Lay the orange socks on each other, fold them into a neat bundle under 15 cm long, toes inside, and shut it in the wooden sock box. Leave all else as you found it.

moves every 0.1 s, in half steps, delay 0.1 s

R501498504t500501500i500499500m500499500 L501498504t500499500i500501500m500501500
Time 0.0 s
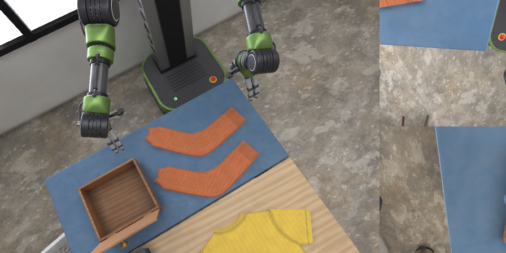C569 R413746343500600500547500412126t500425646i512574647m488574647e424666410 L535746389500600500453500588126t500575645i512426647m488426647e532660454

R511498502497510497500t500509500i500491500m500491500 L504490499500488500500t500491500i500509500m500509500
R526498498491526488500t500512500i500488500m500488500 L506476492500470500500t500488500i500512500m500512500
R546498495483544479500t500511500i500489500m500489500 L512460483500450500500t500489500i500511500m500511500
R560496494477560473500t500510499i500490499m500490499 L515446476500432500500t500489500i500511500m500511500
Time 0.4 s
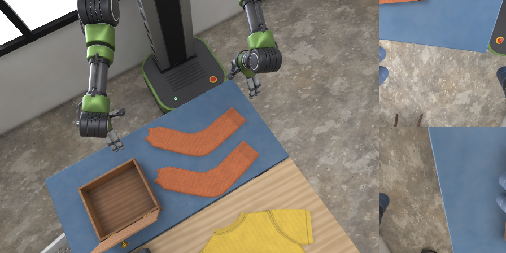C569 R415746342504600497539496408112t500435646i512563647m488563647e424666411 L536744388500600500445500583112t500565646i512436647m488436647e532660454

R570496491474568469500t500511500i500489500m500489500 L518438471498422500500t500489500i500511500m500511500
R576498492472572468500t500511500i500489500m500489500 L517434469498418500500t500489500i500511500m500511500
R578494491474574467500t500512500i500488500m500488500 L522436464499416502500t500489500i500511500m500511500
R580488491476572469500t500511500i500489500m500489500 L525442457499414502500t500489500i500511500m500511500
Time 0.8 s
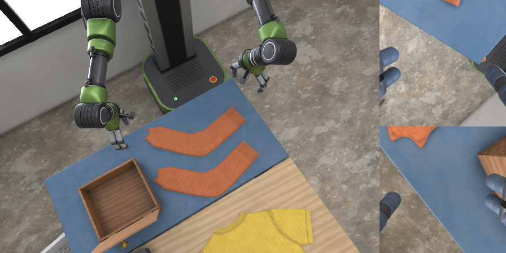C569 R427746340516596478498478403086t500448646i512551647m488551647e423670419 L539734382500600500413500550087t500553646i512449647m488449647e535662457

R583474486486576475500t500511500i500489500m500489500 L531448449499414504500t500489500i500511500m500511500
R587460485502582483500t500511500i500488500m500488500 L535454440499414504500t500489500i500511500m500511500
R589446485516584488500t500512500i500488500m500488500 L539456433499414504500t500489500i500512500m500512500
R590440482524584490500t500512500i500488500m500488500 L538458429499414504500t500488500i500512500m500512500
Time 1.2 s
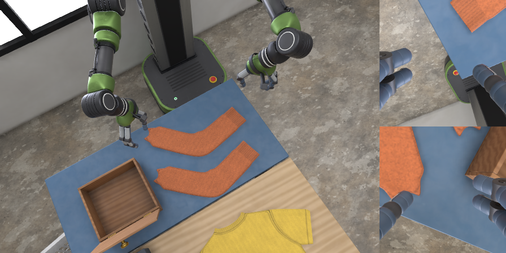C569 R443740337512593466446477419055t500463646i512535647m488535647e426674427 L545724371498600500400498494057t500538646i512463647m488463647e540660455

R588436483527582491500t500512500i500488500m500488500 L538460429497416505500i500508500m500508500
R588434483527582491500t500504499i500497499m500497499 L539458431497416505500t500492498i500506499m500506499
R587434485527582491500t500513497i500490498m500490498 L536462438497422503500t500496500i500504500m500504500
R589434485525584492500t500503499i500498499m500498499 L530464445497432503500t500493498i500506499m500506499
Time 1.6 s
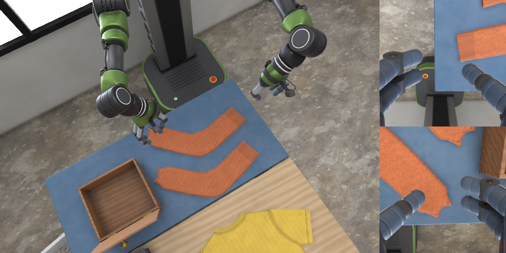C569 R456731334503597476416489447037t500472645i512527646m488527646e429673425 L551718360496600499412496452039t500528645i512472647m488472647e542657453

R587434485527582491500t500511497i500491498m500491498 L522476462496452501500t500485496i500512497m500512497
R586436483527582491500t500499501i500499501m500499501 L511486479498472500500t500497499i500503499m500503499
R581440485523576492500t500505499i500496500m500496500 Lt500504502i500498501m500498501
R571448487519566493500t500512497i500491498m500491498
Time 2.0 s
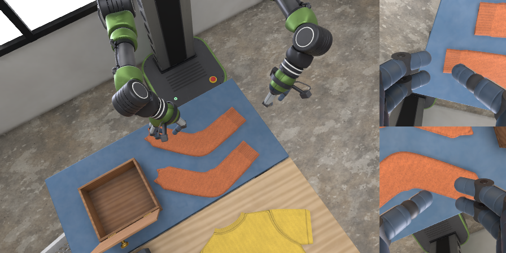C569 R471720331498600492400498492024t500480644i512521646m488521646e435670419 L554714353496600497429495430023t500519643i512479645m488479645e543655451

R550462492513548495500t500497502i500501501m500501501
R526476498507526496500t500493502
Lt500501500
R500496502t500496501
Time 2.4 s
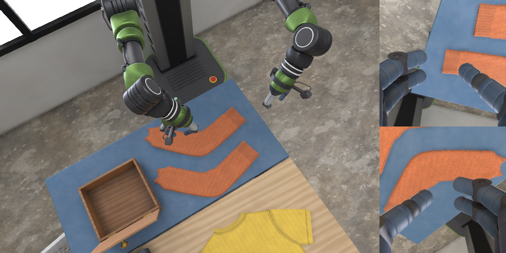C569 R479714329500600500402500519024t500479645i512520646m488520646e439668416 L554715353496600497429495430033t500526646i512475647m488475647e543655451

hold
hold
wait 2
R499498504 L501496506
R499496506
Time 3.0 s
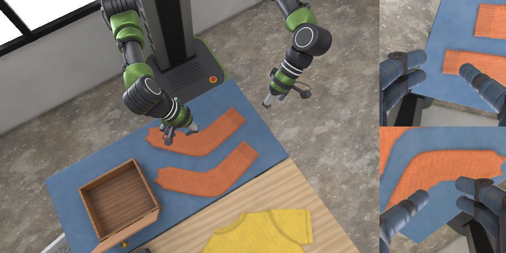C569 R479714329500600500402500519027t500477646i512521647m488521647e439668416 L554715353496600497429495430034t500526646i512475647m488475647e543655451

hold
hold
hold
hold
B503496500
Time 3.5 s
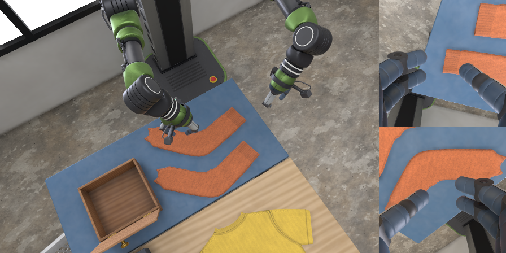C569 R479714329500600500402500519027t500477646i512521647m488521647e438668416 L554714354496600497429495430034t500526646i512475647m488475647e543655451

B509484500
B517471500
B523461500
B525457500
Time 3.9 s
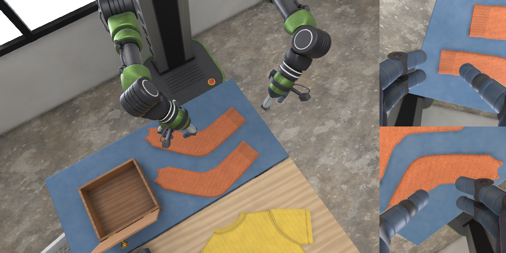C569 R475713323499600499402500519027t500477646i512521647m488521647e432668405 L551714347496600496429494430034t500526646i512475647m488475647e536655440

B523460500
B517470500
B508485500
hold
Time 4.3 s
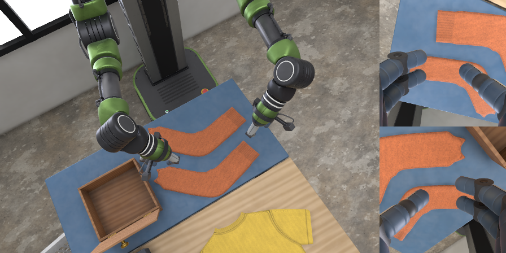C569 R463716304501600501402500519027t500477646i512521647m488521647e424668393 L538715328497600497429496430034t500526646i512475647m488475647e528656428

hold
hold
hold
hold
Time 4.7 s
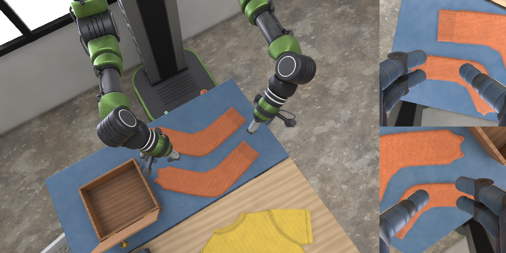C569 R466713308500600499402500519027t500477646i512521647m488521647e424668393 L541714333496600496429494430034t500526646i512475647m488475647e529656429

hold
hold
hold
hold
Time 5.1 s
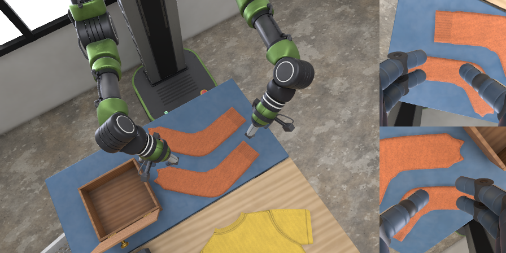C569 R464715305500600500402500519027t500477646i512521647m488521647e424668393 L539715329496600497429495430034t500526646i512475647m488475647e528655428

hold
L501498504
hold
R498502500 L498500500
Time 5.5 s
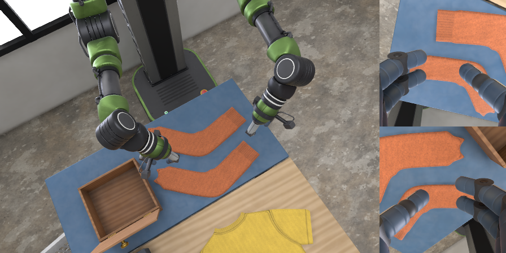C569 R465714307500600500402500519027t500477646i512521647m488521647e424668393 L540714331496600496429495430034t500526646i512475647m488475647e528655428

R499506502e501506498 L499508502e501504496
R499518504e501518496 L499518504e501516496
R501532504e501534496 L501534504e503532495
R501548504e501546496 L501546504e503542495
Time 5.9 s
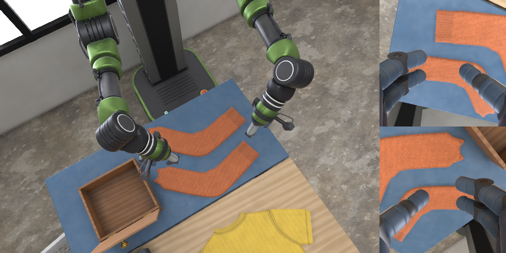C569 R465716306500600500402500519027t500477646i512521647m488521647e424669393 L540716331496600497429495430034t500526646i512475647m488475647e528656428

R500560502e501550496 L500560502e502546493
R500562502e501550498 L500562502e503546495
R500556502e501548496 L500556502e503546495
R500550502e501548496 L500550502e501546496
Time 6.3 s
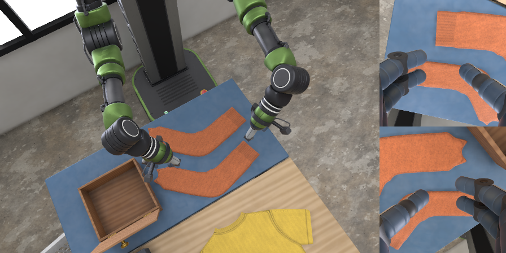C569 R465725306500600500402500519027t500477646i512521647m488521647e424678393 L540725331496600497429495430034t500526646i512475647m488475647e528665428

R501550504e501550496 L499550504e501548496
R501550504e501550496 L499550504e501548496
R501550504e501550496 L499550504e501548496
R500550502e501550496 L500550502e503546495
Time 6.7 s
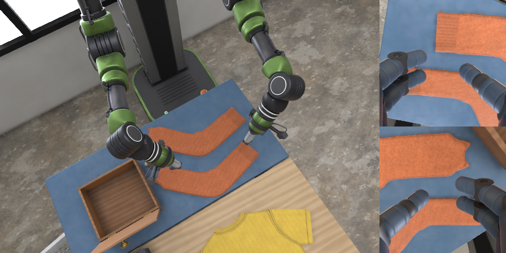C569 R465734306500600500402500519027t500477646i512521647m488521647e424687393 L540735331496600497429495430034t500526646i512475647m488475647e528674428

R499548502e501550496 L500548502e503548495
R499548502e501550496 L500550502e503548495
R499548502e501550496 L500548502e501548496
R500550502e501550496 L501550504e501548496
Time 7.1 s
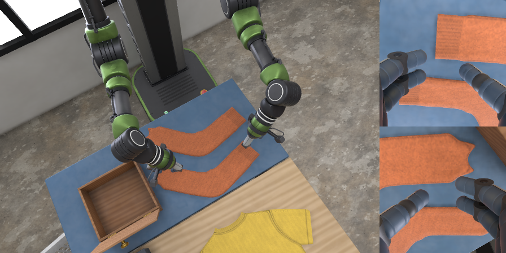C569 R465743306500600500402500519027t500477646i512521647m488521647e424696393 L540744331496600497429495430034t500526646i512475647m488475647e528683428

R500548502e501550496 L500548502e501548496
R500542502e503550495 L499542502e501550496
R500530502e503542495 L499530502e501540496
hold
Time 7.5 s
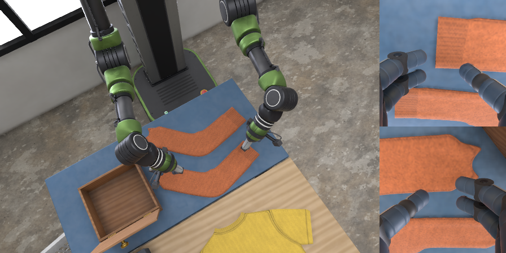C569 R465753306500600500402500519027t500477646i512521647m488521647e424707393 L540753331496600496429495430034t500526646i512475647m488475647e528694428

L501504504
hold
hold
hold
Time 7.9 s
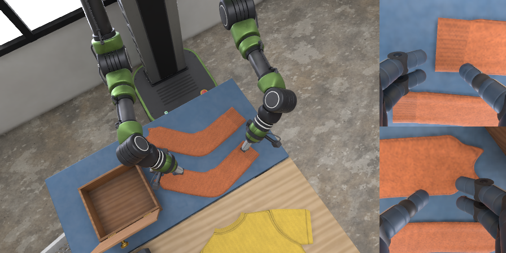C569 R465754306500600500402500519027t500477646i512521647m488521647e424708393 L540754331496600496429495430034t500526646i512475647m488475647e528695428

hold
hold
R495518495 L499518496
R491538488 L500538490
R488552482 L499552486
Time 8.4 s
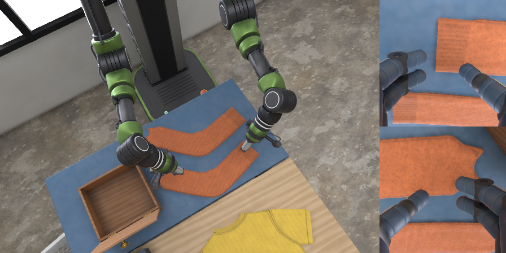C569 R464756306500600500402500519027t500477646i512521647m488521647e424708392 L540756330496600497429495430034t500526646i512475647m488475647e529694427

R489552482 L499552488500502500500
R493544489 L500542492
R498534499 L500532500
R499526502 L501524504
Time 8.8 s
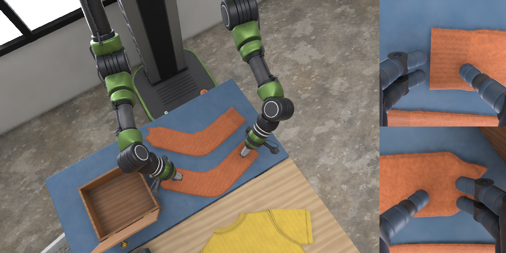C569 R463764303500600500402500519027t500477646i512521647m488521647e424707390 L540764328496600497429495430034t500526646i512475647m488475647e530690423

R499520504 L501518504
L500510502
R500510502
R500508502i500501500m500501500
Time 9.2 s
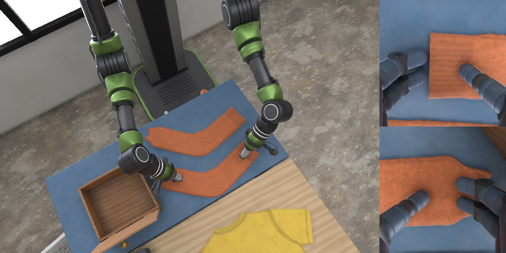C569 R463767303500600499402500519027t500477646i512521647m488521647e424706390 L540767328496600497428495430034t500526646i512476646m488475646e530688421

hold
hold
R502506501t500505500i500495500m500496500 L498504500t500495500i500504501m500504501
R504502501 L496502499
R506502501t500505500m500496500 L493502498t500494500i500505500m500505500
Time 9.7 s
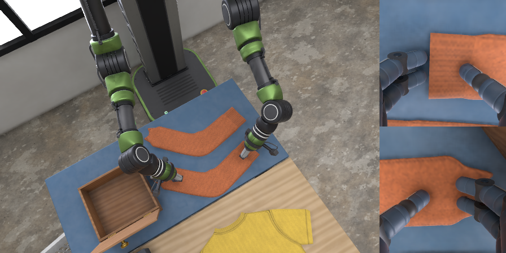C569 R463767303500600499402500519026t500478645i512521646m488521646e424706390 L540767328497600497429495430033t500526646i512476646m488476646e530688421

R509502502t500505500i500495500m500496500 L491502498t500494500i500506500m500506500
R509502502t500505500i500495500m500496500 L491502498t500494500i500506500m500506500
R509502502t500504500m500496500 L491502498t500494500i500505500m500505500
R507502502t500504500i500495500m500496500 L491502498t500494500i500505500m500505500
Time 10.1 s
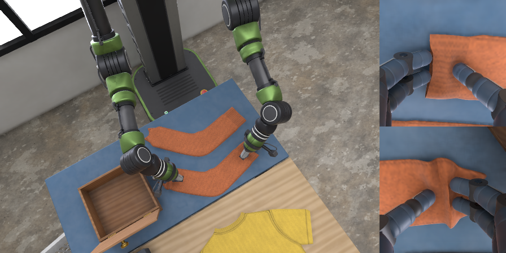C569 R464767303500600500402500519014t500484645i512515646m488516646e424706390 L539767327497600497428495430020t500518646i512481647m488481647e530687420

R506502501t500504500i500495500m500496500 L491502498t500494500i500506500m500505500
R506502501t500504500m500496500 L493502498t500494500m500505500
R506502501t500504500i500495500m500496500 L494502499t500494500i500505500m500505500
Rt500504500i500495500m500496500 L494502499t500494500i500505500m500505500
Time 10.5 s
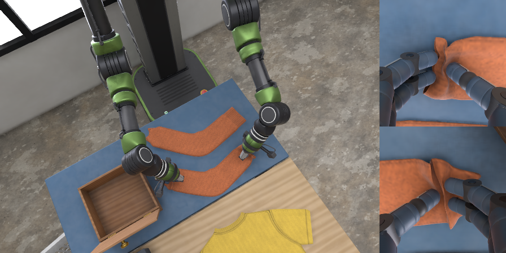C569 R466767302500600500402500519005t500489645i512510646m488512646e425706389 L538767325496600497428495430008t500512646i512487647m488486647e529686419

R503498503t500504500i500495500m500496500 L494502499t500494500i500505500m500505500
R501486504t500504500i500495500m500496500 Lt500494500i500506500m500506500
R501472504t500505500i500495500m500495500 L497498505t500494500i500506500m500506500
R500458502t500506500i500494500m500495500 L499486506t500498499i500507499m500507499
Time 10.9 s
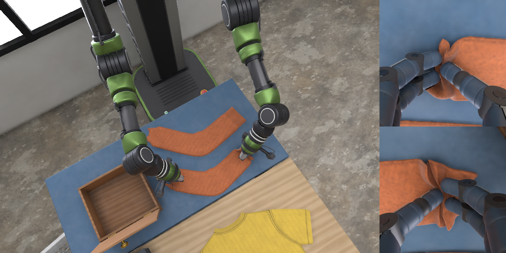C569 R466766302500600500402500519000t500492646i512506647m488508647e425706389 L537767324496600496428495430000t500506647i512491648m488491648e529685418

R500456502t500504499i500494499m500494500 L499472506i500509499m500508499
R500468502t500501499m500494500 L499460504t500493497i500505498m500505498
R499482502t500507497i500493497m500497498 L499456504t500488495i500507496m500507496
Rt500513494i500489495m500494496 L499466504t500482492i500510494m500510494
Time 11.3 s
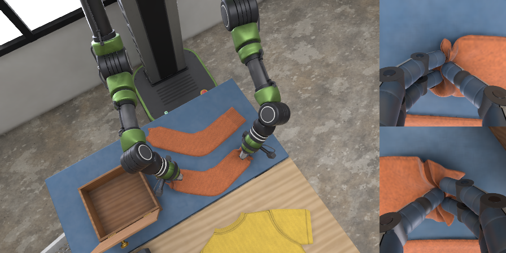C569 R466760302500600500402500519000t500492647i512505649m488504648e425706389 L537763325496600497428495430000t500507647i512494648m488494648e529687420

Rt500518492i500486493m500491495 Lt500482491i500512494m500513494
R500498502 Lm500513494
hold
Rm500493496
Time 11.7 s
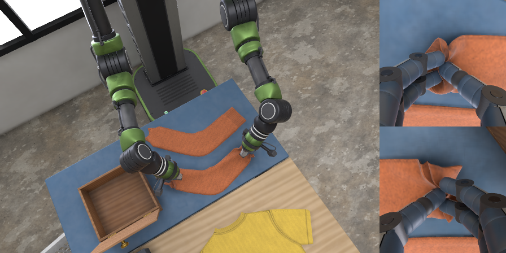C569 R466759302500600500402500519000t500495646i512506649m488502646e425706389 L537759325496600497428495430000t500505647i512493647m488493647e528689421

Rt500515492
hold
hold
hold
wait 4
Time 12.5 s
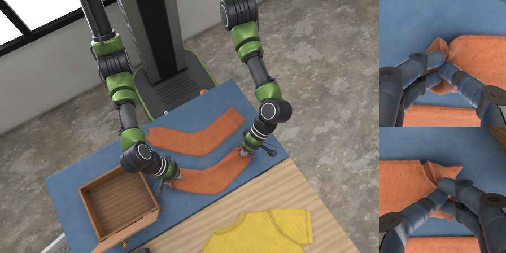C569 R466759302500600500402500519000t500497645i512502647m488502646e425706389 L537759325496600497428495430000t500505646i512493647m488493647e528688421

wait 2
Rt500497501i500502499m500502501
hold
Rt500499500i500501499m500500501
Rt500505498i500495498m500496499
Rt500504498i500496499m500497499
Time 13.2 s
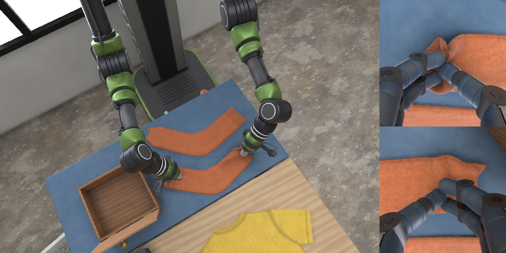C569 R466759302500600500402500519000t500496645i512504647m488503646e425706389 L537759325496600497428495430000t500505646i512493647m488493647e528688421

Rt500501500i500499500m500499500
hold
Rm500500499
Rt500500499m500500499
hold
Rt500501499i500499499m500499500
Rt500503499i500498499m500498500
hold
hold
Rt500501499i500499499
Rt500501500m500499500
hold
Rt500502499m500499499
Rt500502499m500499499
hold
Ri500498499
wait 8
R497500505t500499500i500501500m500501500
R494502508t500490501i500510501m500510501
R490506509t500483500i500515500m500515500
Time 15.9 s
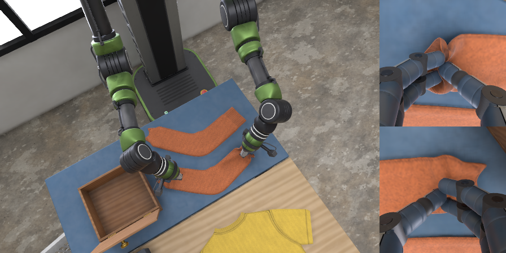C569 R466760302500600500402500519000t500495645i512505646m488504646e425706389 L537759325496600497428495430000t500505646i512493647m488493647e528688421

R488508509t500480500i500519500m500520500
R492516508
R495522505i500509500
R499526504
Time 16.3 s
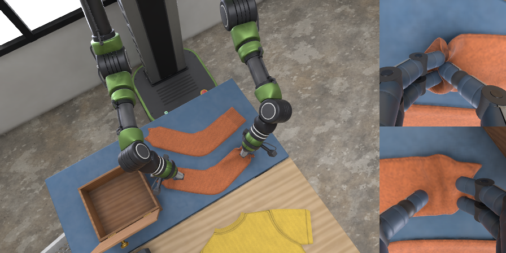C569 R464762303500600500402500519031t500475645i512523647m488523646e424707391 L537759325496600497428495430000t500505646i512493647m488493647e528688421

R499526504
R501524504
R500520502
hold
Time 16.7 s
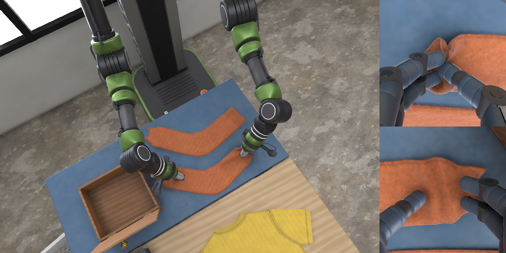C569 R464767304500600500402500519035t500474645i512525646m488526646e424707391 L537759325496600497428495430000t500505646i512493647m488493647e528688421

hold
hold
hold
R503504503t500504500i500496500m500496500
R505502503
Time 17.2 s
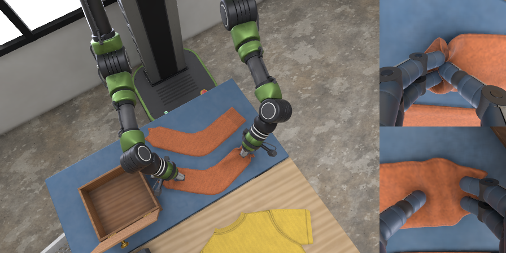C569 R464767304500600500402500519034t500474645i512525646m488525646e424707391 L537759325496600497428495430000t500505646i512493647m488493647e528688421

R507502502t500504500
R506502501t500504500i500496500m500496500
R509502502t500504500i500496500m500496500
R509502502t500504501
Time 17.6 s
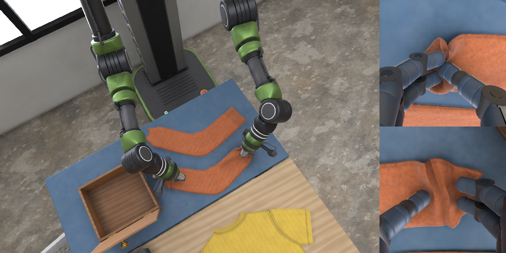C569 R465767303500600500402500519025t500479645i512521646m488521646e424707390 L537759325496600497428495430000t500505646i512493647m488493647e528688421

R509502502t500504501i500496501m500496501
R508502500t500504501i500496501
R508502500t500505500i500496500m500496500
R509502502t500505500i500495500m500495500
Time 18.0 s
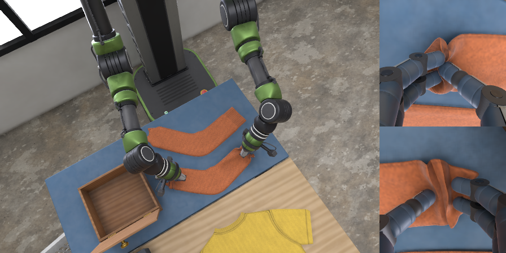C569 R467767303500600500402500519016t500484646i512517647m488517647e425706390 L537759325496600497428495430000t500505646i512493647m488493647e528688421

R509502502t500505500i500495500m500495500
R507502502t500505500i500495500m500495500
Rt500505500i500495500m500495500
R503500503t500505500i500495500m500495500
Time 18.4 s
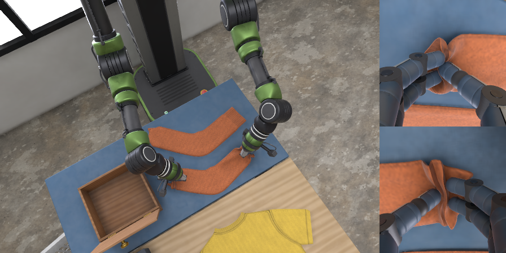C569 R468767303500600500402500519005t500490645i512511647m488512647e426706389 L537759325496600497428495430000t500505646i512493647m488493647e528688421

R500488502t500505500i500495500m500495500
R500472502t500505500i500495500m500494500
R500458502t500506499i500494499m500494499
R500454502t500502499i500493499m500493499
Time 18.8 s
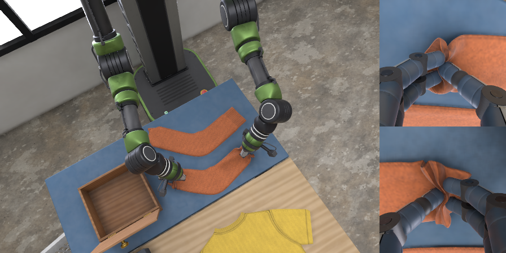C569 R468764303500600500402500519000t500493647i512509648m488509648e426706389 L537760325496600497428495430000t500505646i512493647m488493647e528688421

R501466504i500492499m500492499
hold
Rt500508497i500495497m500496498
Rt500515494i500491495m500492495
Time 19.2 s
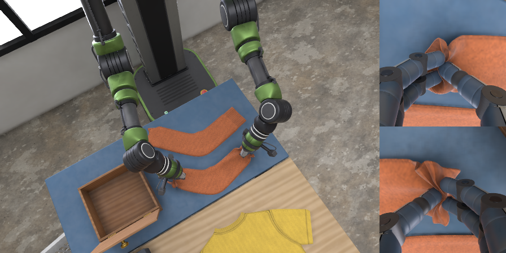C569 R468759303500600500402500519000t500490647i512506648m488505648e426706389 L537759325496600497428495430000t500505646i512493647m488493647e528688421

Rt500519492i500488494m500489494
Rt500518491i500487494m500488494
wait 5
R498478507 L498478509498500500500
R495456514 L497456515497500503500
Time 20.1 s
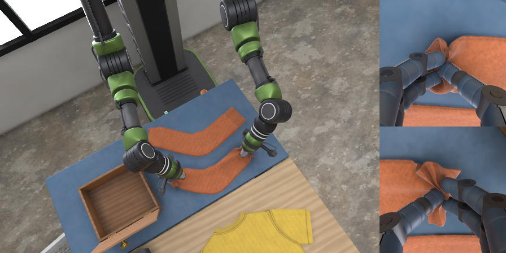C569 R468759303500600500402500519000t500493647i512507648m488506647e426706390 L537759325496600497428495430000t500505646i512494647m488493647e528689422

R493434522 L495434524495500505500
R489424531 L495424530493500506500
R481426542500504500500 L492424535494502508500
R471434552502508500500 L489432542494504508500
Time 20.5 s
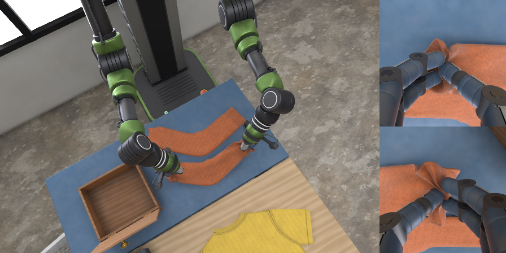C569 R466747307500600499402500519000t500493647i512507648m488506647e425708393 L536747329493599493428490431000t500504646i512494647m488493647e527696428

R465448560502512500500 L488448546494508508500
R462464565502512501500 L486464551494508508500
R467490566500510502500 L486490555494506508500
R472512564 L485512557494504510500
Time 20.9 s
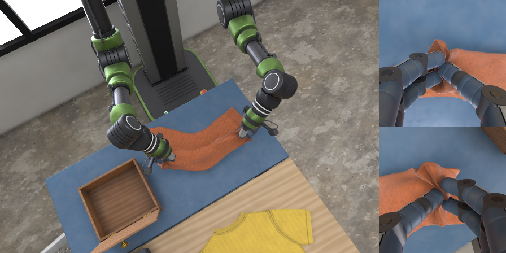C569 R461740316500600500403500525000t500493647i512507648m488506647e422711399 L534740336489599489426485434000t500504646i512494647m488493647e527700434

R480534562 L487534559494502510500
R484546560 L487546559494500510500
R485552559 L487554559494500508500
R485554559 L487556559494500508500
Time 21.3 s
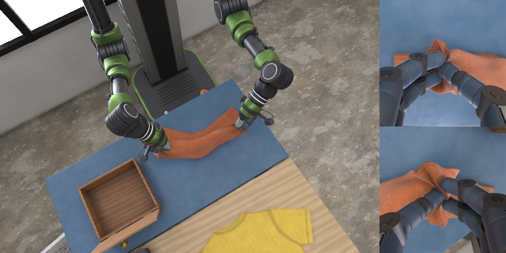C569 R457746327500600500404500527000t500493647i512507648m488506647e419716410 L531746345483598486427478435000t500504646i512494647m488493647e525707444

R487554557 L487554559494500508500
R486552555 L487552557494500508500
R487548550 L488548552494500508500
R488546546 L490544546494500508500
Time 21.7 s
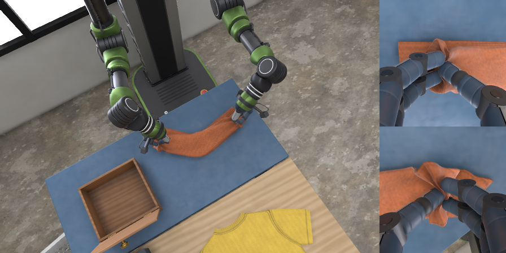C569 R455755336500600500404500527000t500493647i512507648m488506647e416719421 L529755355479596482428472436000t500504646i512494647m488493647e522713455

R490540537 L492536537
R493536529 L493530529
R495530520 L495524522
R496524515 L496518515
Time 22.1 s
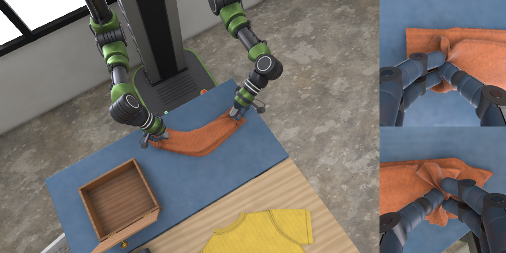C569 R453762342500600500404500527000t500493647i512507648m488506647e414720429 L527762361476595480429469437000t500504646i512494647m488493647e520716463

R498514511 L498510511
hold
hold
hold
